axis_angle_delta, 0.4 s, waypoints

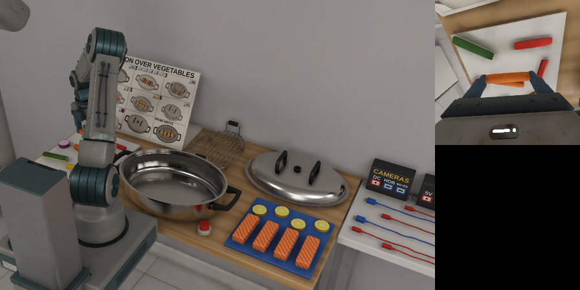R 449 321 73, 0 -1 -100, -14 -99 1, 93. Base. Camera -764 -697 1067, 77 32 -56, 41 -91 4

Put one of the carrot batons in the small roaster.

position: -3.0 -14.2 4.6; rotation: 0.00 0.00 -1.00 25.7; gripper: 9.0
base: 0.0 0.0 0.0
